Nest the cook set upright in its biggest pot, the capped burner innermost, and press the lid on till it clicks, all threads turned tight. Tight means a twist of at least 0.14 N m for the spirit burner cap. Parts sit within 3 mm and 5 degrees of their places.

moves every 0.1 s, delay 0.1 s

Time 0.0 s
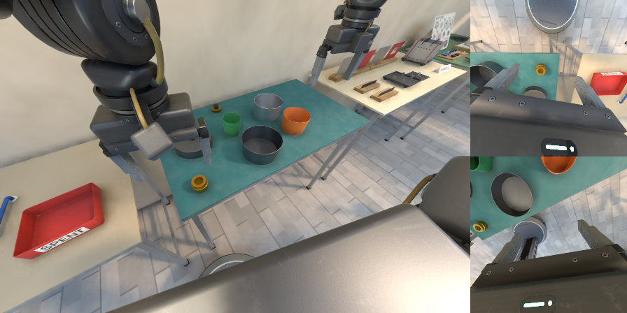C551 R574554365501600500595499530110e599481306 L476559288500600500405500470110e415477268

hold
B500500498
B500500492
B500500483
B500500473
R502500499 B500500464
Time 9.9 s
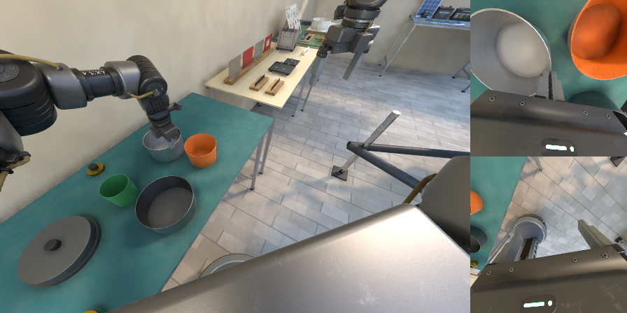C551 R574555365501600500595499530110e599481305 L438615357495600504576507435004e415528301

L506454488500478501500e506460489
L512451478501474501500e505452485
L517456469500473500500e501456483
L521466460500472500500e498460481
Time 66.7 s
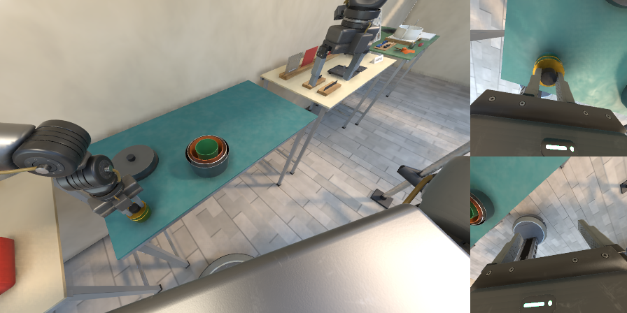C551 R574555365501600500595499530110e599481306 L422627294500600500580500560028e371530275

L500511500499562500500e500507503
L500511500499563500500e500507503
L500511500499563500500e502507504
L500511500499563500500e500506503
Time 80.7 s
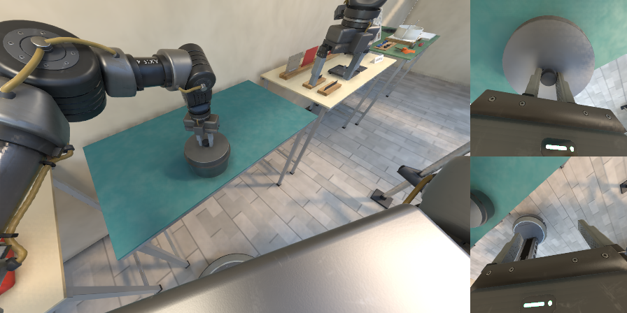C551 R574554365501600500595499530110e599481306 L475611352500600500599500487029e440525304

L500507500
L500509500
L500511500
L500512500
L500512500
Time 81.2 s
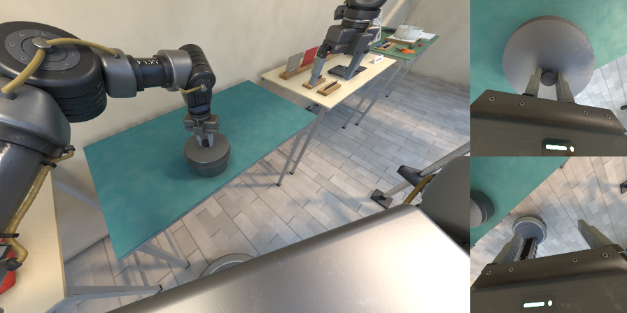C551 R574554365501600500595499530110e599481306 L475611353500600500599500488029e439525305

hold
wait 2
L500507500
L500503500
L500500500
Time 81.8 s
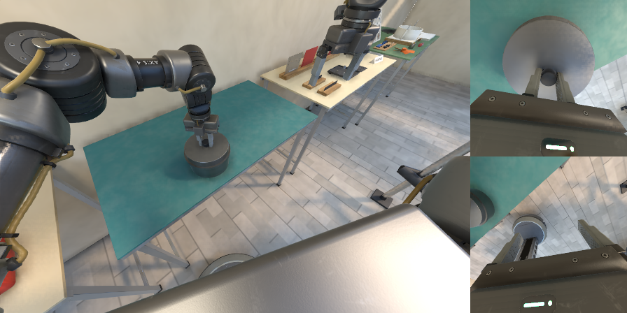C551 R574554365501600500595499530110e599481306 L475611353500600501599500488029e439525305

L500499500
L500498500
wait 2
L500499500
L500500500500500499521
hold
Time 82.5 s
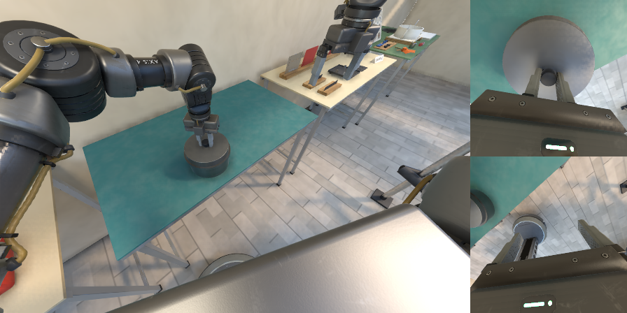C551 R574554365501600500595499530110e599481306 L475611352500600500599500487029e439525304

hold
hold
L500499499
L500491499
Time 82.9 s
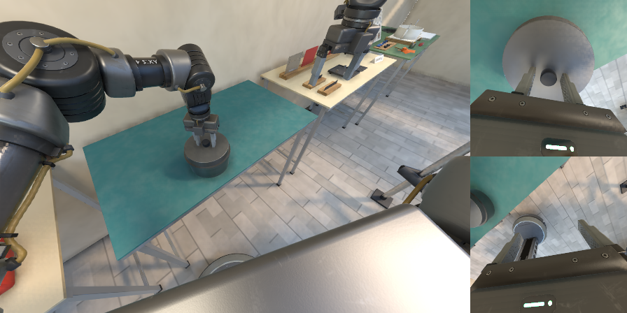C551 R574554365501600500595499530110e599481306 L475611352500600500599500487050e439525304

L500480499
L499467496e500474492
L497459491e496464487
L491459480e484461485
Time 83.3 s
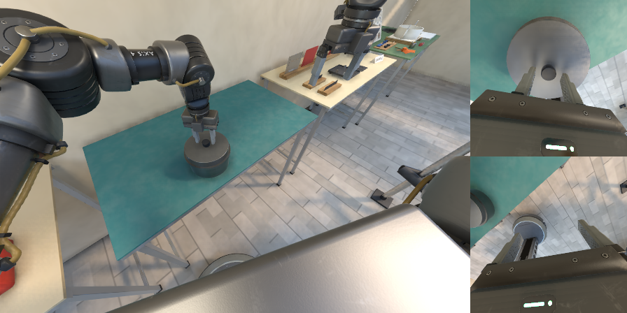C551 R574555365501600500595499530110e599481305 L475603351501600500599499488050e438517301

L487463470e472465483
L484470465e467467481
L484477465e470471481
L487484471
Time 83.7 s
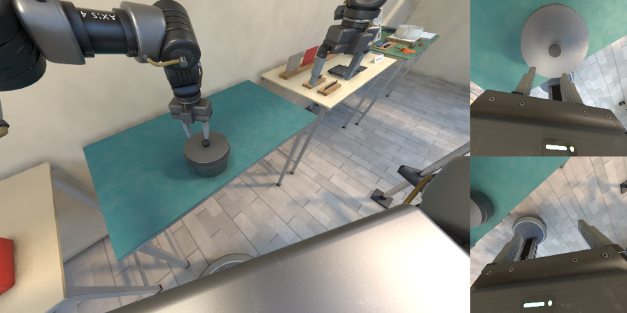C551 R574555365501600500595499530110e599481306 L471591343500600500599500488050e430507296

L492490478
L496495489
hold
hold
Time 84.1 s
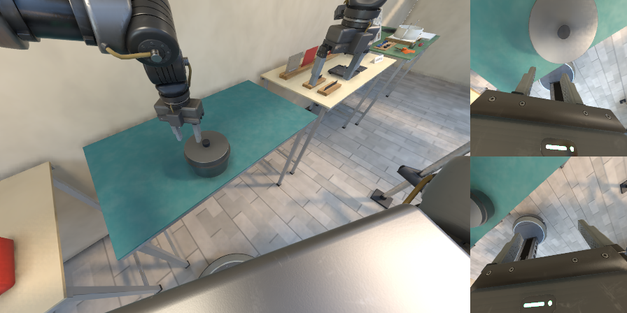C551 R574554365501600500595499530110e599481306 L467586334500600500599500488050e423501292

L500501500
hold
L500500499
hold
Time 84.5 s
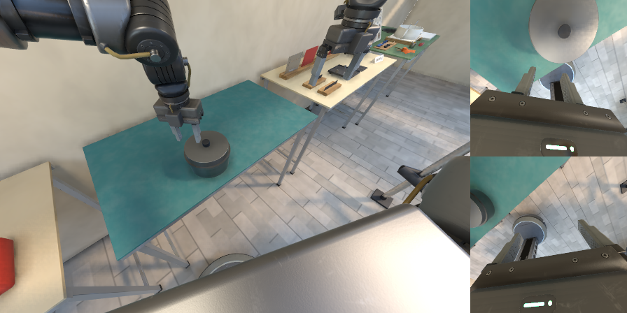C551 R574555365501600500595499530110e599481306 L467586334500600500599499488050e423501292

hold
hold
hold
hold
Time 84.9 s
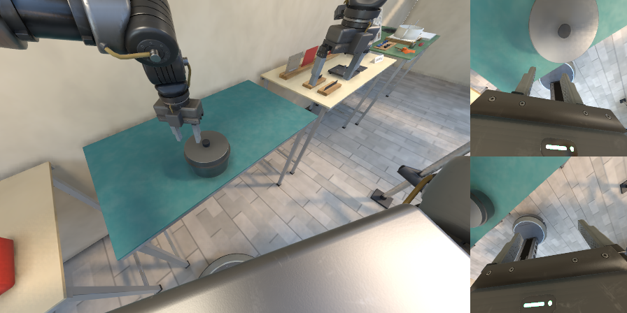C551 R574555365501600500595499530110e599481306 L468586334500600500599499487050e423501292

hold
hold
hold
hold
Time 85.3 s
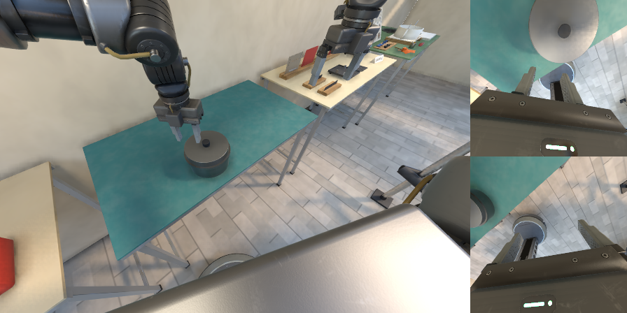C551 R574555365501600500595499530110e599481306 L468586334500600500599499487050e423501292

done
